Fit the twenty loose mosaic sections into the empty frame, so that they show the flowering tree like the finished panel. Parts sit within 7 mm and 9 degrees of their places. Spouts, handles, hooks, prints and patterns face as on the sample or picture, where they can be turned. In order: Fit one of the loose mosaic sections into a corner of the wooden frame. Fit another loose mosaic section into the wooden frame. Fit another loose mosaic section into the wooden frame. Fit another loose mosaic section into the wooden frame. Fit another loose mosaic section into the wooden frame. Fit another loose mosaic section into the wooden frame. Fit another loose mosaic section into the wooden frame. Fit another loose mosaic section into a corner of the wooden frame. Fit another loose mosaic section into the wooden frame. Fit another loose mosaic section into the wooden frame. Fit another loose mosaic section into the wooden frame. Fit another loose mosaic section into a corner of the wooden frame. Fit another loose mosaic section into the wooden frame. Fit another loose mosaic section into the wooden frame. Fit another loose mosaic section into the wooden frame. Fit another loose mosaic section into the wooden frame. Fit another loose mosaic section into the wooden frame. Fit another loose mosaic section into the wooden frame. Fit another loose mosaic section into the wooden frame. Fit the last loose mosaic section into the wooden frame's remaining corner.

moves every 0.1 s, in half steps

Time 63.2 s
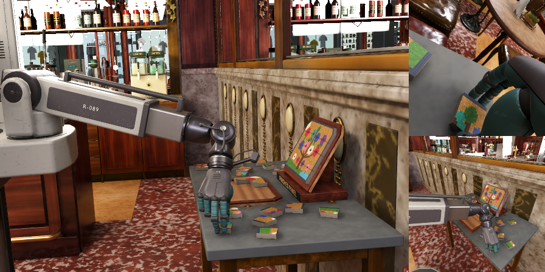C509 R506601502501600500475500403043t515515623i524573623m506573624r492531579l482532571e486545535

Ri500494500
Rt500502499i500499500m500498499
Rt501511498i500498499m500494498r500500498l501500499
Rt501519497i499495499m499491498r500499496l501499496
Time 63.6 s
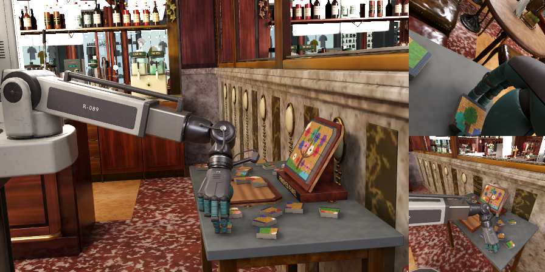C509 R506601502501600500475500403041t515516622i524572623m507572623r492531578l482532570e486545535

Rt502521495i499491498m499489497l502499496
R501496501t501519496r500499496l502499496
R503480503500498500500t501519496i499489499m500488497r500499496l502500496
R505464510500492500500r500499496l501499496
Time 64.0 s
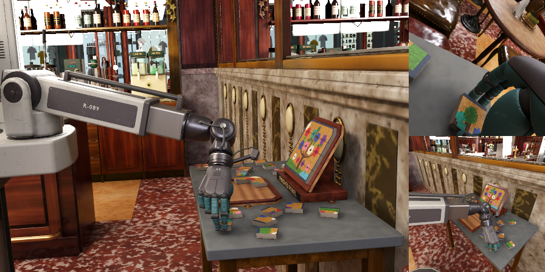C509 R506599502501600500475500403040t516517622i524572623m506572623r492530574l483531565e486544535

R517462537500474500500m500489497r500499496l501499496
R532472569499454499500i499490498r500499496l500499496
R543484593499438499500
R548494602500430497500r500499496l500500498
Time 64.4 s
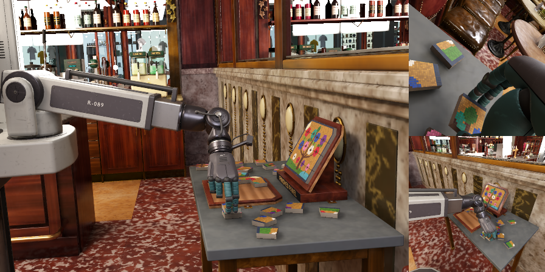C509 R513593518501600500512499401040t515517622i524571623m506572623r492529569l483530560e482539546

R549500607500428497500
R548500608500428497500i499491498r500499496l501501498
R548500608500426497500
R548500605501426496500
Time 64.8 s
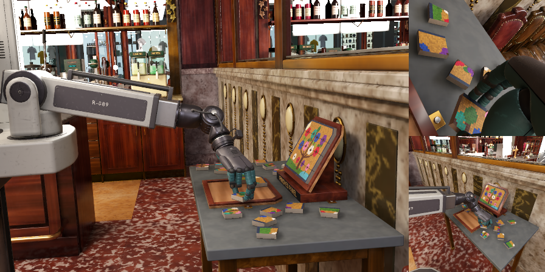C509 R522593538502600499555498417040t515517622i524571623m506572623r492528566l484531557e478538559

R548502605501426496500r500500497l500501500
R549502607500428497500
R549502607498428496500
R548502605498428496500
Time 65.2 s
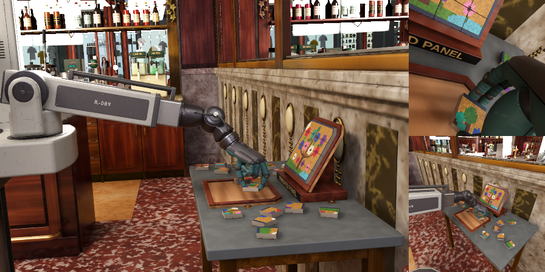C509 R533593563504600499593496463040t515517622i524571623m506572623r492528565l483531557e479539567

R543504596500434497500
R538506583500442497500
R530506562500456497500
R521504543501470499500
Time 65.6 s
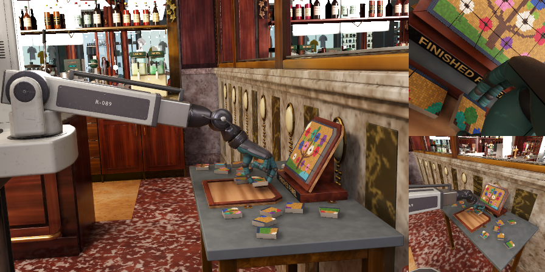C509 R540594579506600499600494500040t515517622i524571623m506572623r492528565l483531557e485541573

R512502522501484499500
hold
hold
R501500499501500501500
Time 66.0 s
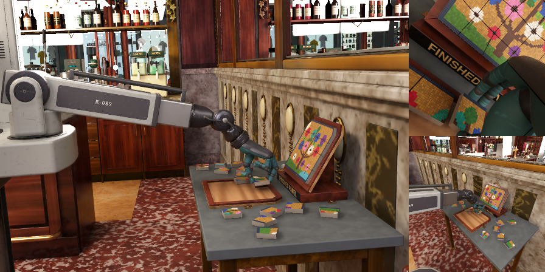C509 R541594581506600500600494504040t515517622i524571623m506572623r492528565l483531557e487541573

hold
hold
R500510500499500501500
R500518500496500504500
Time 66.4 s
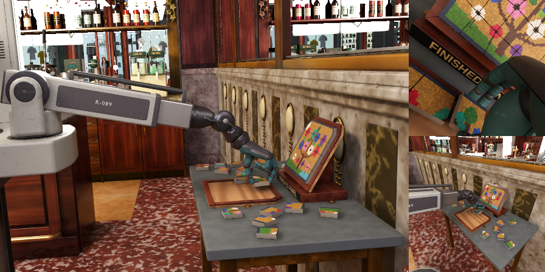C509 R541596581505600499600495505040t515517622i524571623m506572623r492528565l483531557e487542573

R501520501
R503514503
R503508503
R503502503
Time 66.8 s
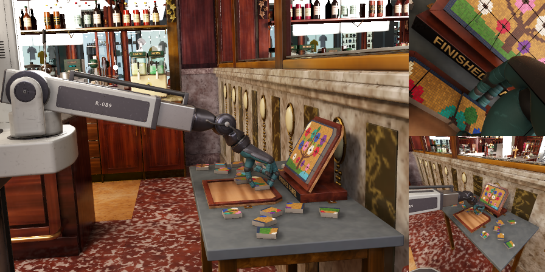C509 R541599582504600498600496505040t515517622i524571623m506572623r492528565l483531557e488544574

R503500503
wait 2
R501500499
Rt500515497i499493499m500491497
R501502499497500500500t500505499i500498500m500497499r500500499
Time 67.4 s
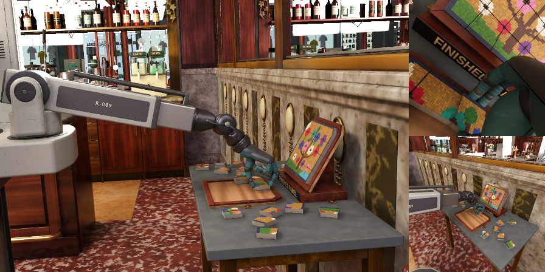C509 R542599582504600498600496505040t515516622i524571623m507572623r492528565l483531557e488544575

R503502500t500499500i500501500m500501500r500500499l500500499
R501502501r499500500l500500499
Ri500501500m500501500r499500500l500500501
Rt500499500i500501500m500501500r500500501l500500501
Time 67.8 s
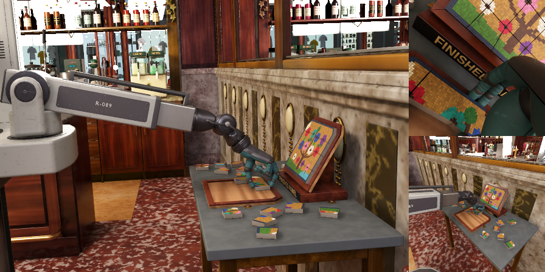C509 R542599582504600497600496505044t515514622i524573623m507573623r492528565l483531556e488544575

R501496499t500497500i500503500m500503500r501500500
R501480499t500494500i500508500m500509500r500500503l500500502
R502462491t500493500i500511500m500512500r500501505l500499506
R508452461501508501500t500492500i500512500m500512500l500500510
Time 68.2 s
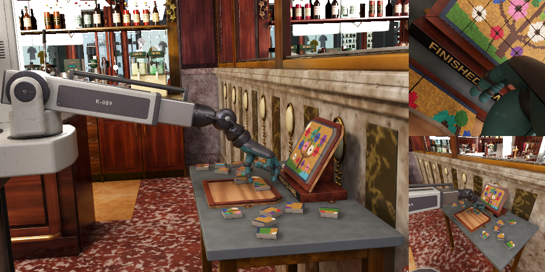C509 R542595581504600497600496505057t515509622i524580623m507581623r492528568l483531559e488541575

R515456424503514503500i500509500m500509500r500501504l500500506
R520472394503520503500t500498500i500506500r499502506
R525490377501524501500r499502505l500501502
R526500370501526501500t500501500r499502504l500501502
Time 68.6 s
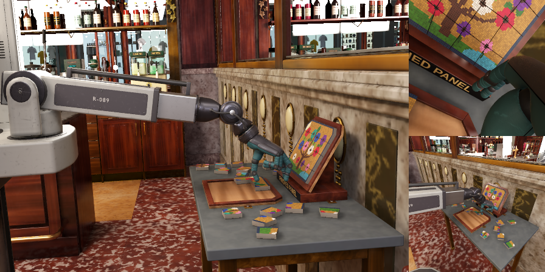C509 R546588558502600499599498488070t515504622i524590623m507590623r491531576l483531565e492535560

R525502371501526501500r500501503l500501506
R522502383500524503500
R520500397500520503500l500501502
R514500421500516503500l500501502
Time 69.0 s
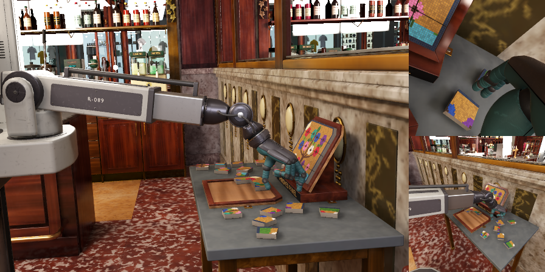C509 R550588536500600500597500474070t515505622i524590623m507590623r491531578l482532570e498535543

R510502447500512500500
R506502473
Rl500500501
R501500499499500501500
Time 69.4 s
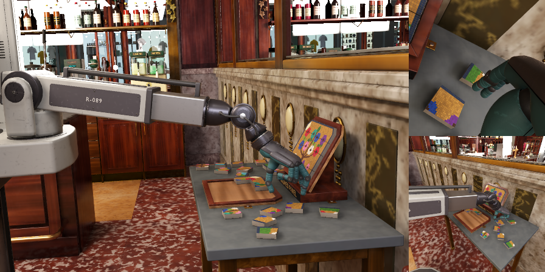C509 R551588529500600500595500469070t515505622i524590623m507590623r491531579l482532570e499535538

R501500501
hold
hold
hold
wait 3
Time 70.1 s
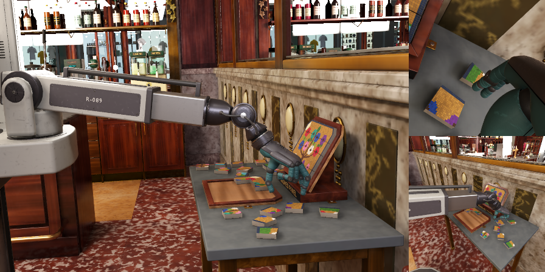C509 R551588529500600500595500469070t515505622i524590623m507590623r491531579l482532570e500535538

R516518512t500504499i500498500m500497499
R531536523t500505499i500496500m500496499
R532550521t500505500i500495500m500495500
R520552513i500494500m500495500
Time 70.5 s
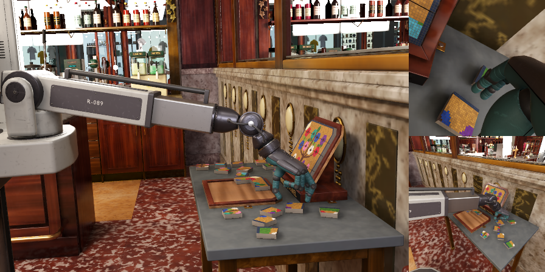C509 R556596533499600500595501469061t515510622i524585623m507586623r491531579l482532570e505540541

R510540507i500494500m500495500
R504524501t500502500i500494500m500495500
Rt500502500i500494500m500495500
R500504500t500503500i500494500m500495500
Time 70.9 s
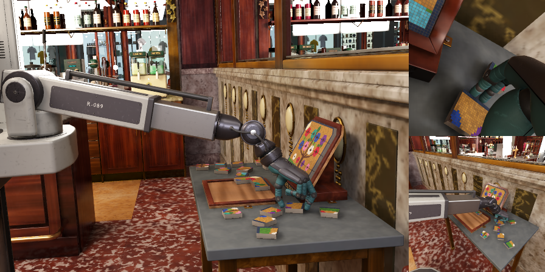C509 R557601533500600500595500469052t515512622i524578623m507580623r491531579l482532570e506546542

Rt500503500i500495500m500495500
R500500500t500504500i500495500m500495500
Rt500504500i500495500m500495500
Rt500499500i499500500m500495500
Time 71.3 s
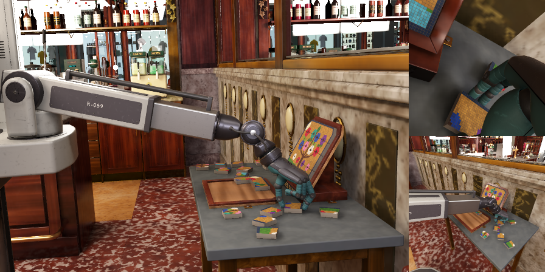C509 R557601533500600500595500469045t515514622i524574623m507575623r491531579l482532570e506546542

Rt500503500i499499500m500499500
Rt500511498i499496500m500496499r500499496l500500498
Rt501519496i499491499m499494498l501499496
Rt501520496i499491499m499492498r500499496
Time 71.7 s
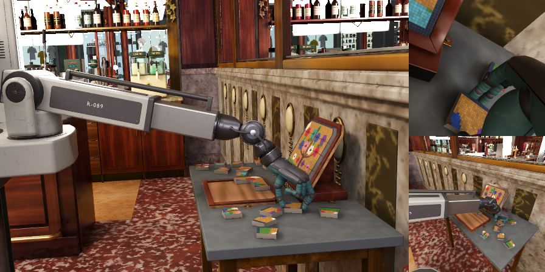C509 R557601533500600500595500469043t515516622i523574623m506574623r492531576l482532567e506546542

R500498500t501520496i499488498m499489497r500499496l502499496
R500482500500498500500r500499496l502500496
R496466504m500489497r500499496l501500496
R471462520500494500500r500499496l501499496
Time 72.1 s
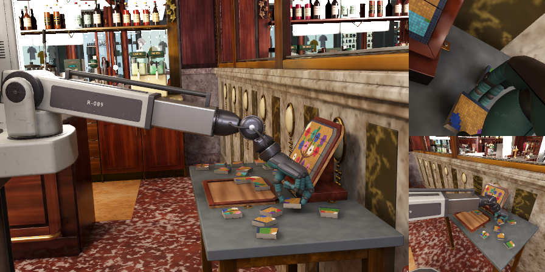C509 R556596534500600500595500470042t515516622i523573623m506573623r492530572l484531562e505543542

R445466540500488500500r500499496l500499496
R429480560501484499500r500499496l500500496
R426494573501478499500r500499496
R436500588500474497500r500499496
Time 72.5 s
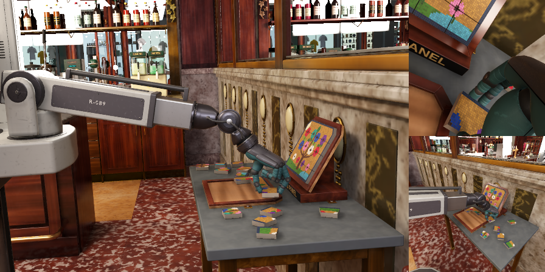C509 R541593548501600500599499484042t515516622i524573623m506573623r492528568l483531558e490539549

R457502596500472497500
R488506594501472499500r500500497l500500499
R513506584500474500500
R524506563500480500500
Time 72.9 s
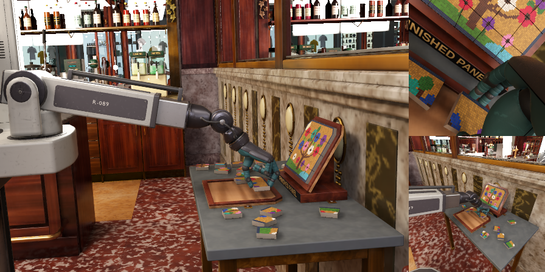C509 R539594567503600499600497503042t515516622i524573623m506573623r492528565l483531557e485539561

R523502540501488499500
R515500519503494500500r500501498
hold
hold
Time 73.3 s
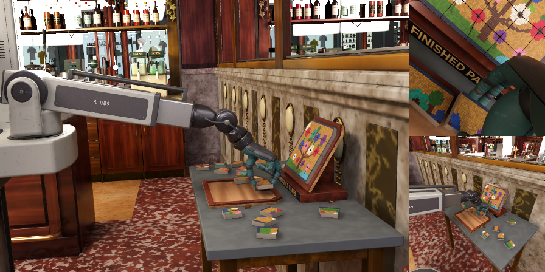C509 R541594571503600501600497507042t515516622i524573623m506573623r492529564l483531556e488540564

R501500499
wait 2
R503512497
R501522496501500499500
R501522499
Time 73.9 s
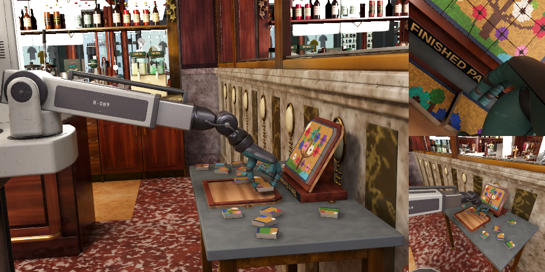C509 R542596570503600501600497507042t515516622i524573623m506573623r492529564l483531556e489542563

R503516500
R504508504
R504504504
hold
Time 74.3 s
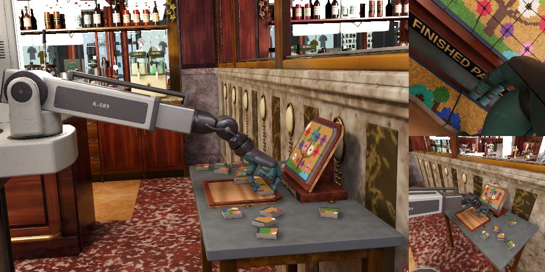C509 R542599571504600501600496507042t515516622i523573623m506573623r492529564l483531556e489544564

hold
R503500500t501516497i499492499m500493498
Rt500505499i500497499m500497499
Rt500499500i500501500m500501500r500500501
R501500501r500500501
Ri500501500m500501500r500500499
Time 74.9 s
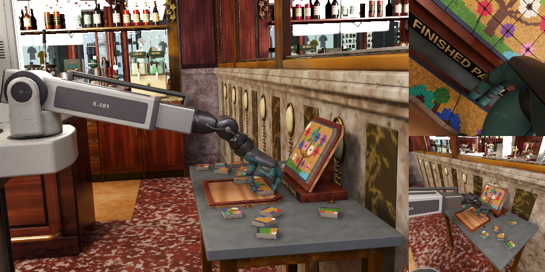C509 R542599571503600501600496507046t515514622i524574623m506574623r492529565l483531557e489544564

R503498500t500499500i500501500m500501500r500500499
R501480499t500497500i500503500m500503500
R501462490499498499500t500496499i500507500m500507500r500500503l500500503
R497452459499488499500t500498499r499501507l500500505
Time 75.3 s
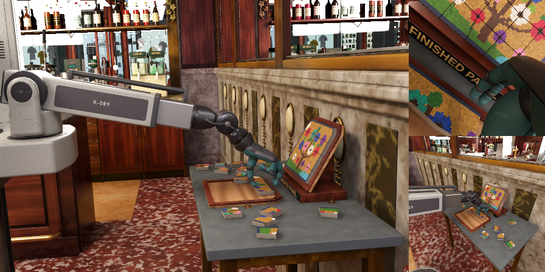C509 R542593570504600501600496509054t515510622i524579623m506579623r492529566l483531558e489541563

R491456424500478500500t500501500r499501505l500501510
R486472393500470503500t500503500r499500503l500500506
R484492375499464504500t500503500r500501503l500500506
R485500368497462503500t500502500r500501503l500500505
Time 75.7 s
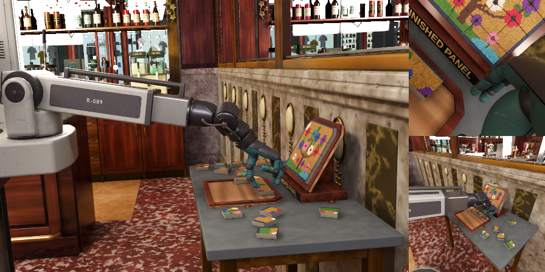C509 R539589546502600501595498531053t515513622i524581623m506582623r492530573l482531565e489535542

R483500366499462501500r500501503
R483500366499462501500r500501503
R484500369497462503500r500501503l500501502
R487502380497464503500l500501502
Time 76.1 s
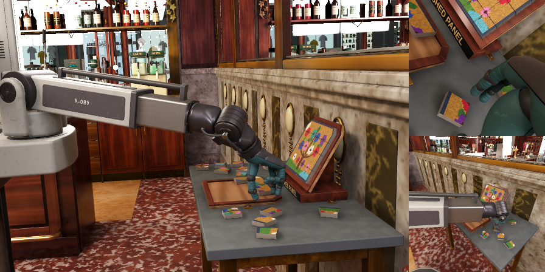C509 R535588518501600501583498556053t515513622i524581623m506582623r492531577l482531569e491535512

R488502397497470503500
R492502423497478503500l500501502
R495500446499484501500l500501501
R497500473
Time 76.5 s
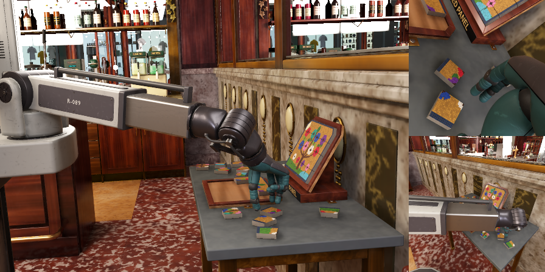C509 R533588503501600500573499569053t515513622i524581623m506582623r492532578l482532570e494535494

R500500492499498501500
hold
hold
R501518520500498500500
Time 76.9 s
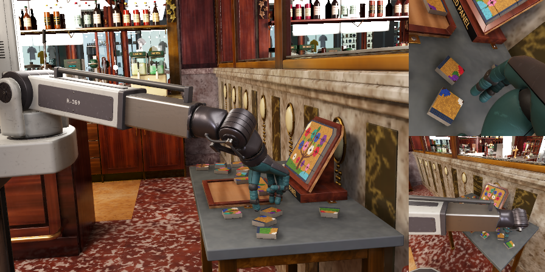C509 R533589503500600500573500569053t515513622i524581623m506582623r492532578l482532570e494535493

R499536537500494500500
R499548537
R500552524
R501540511500498500500
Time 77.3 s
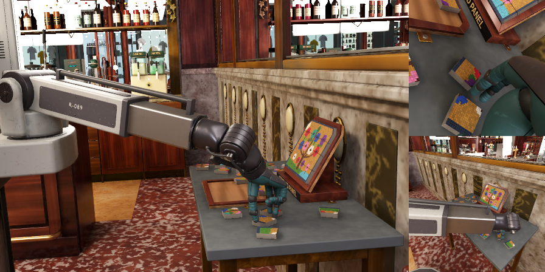C509 R533599509500600500571500571053t515513622i524581623m506582623r492532578l482532570e495543498

R502522504
R501510501
hold
R500500500
hold
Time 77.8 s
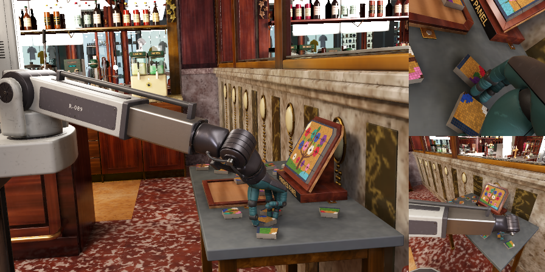C509 R533601509500600500570500571053t515513622i524581623m506582623r492532578l482532570e495546499

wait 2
Rt500503500i500496500m500496500
R501502501t500505500i500495500m500495500
Ri500495500m500495500
Ri500495500m500494500
Rt500497500i500495500m500494500
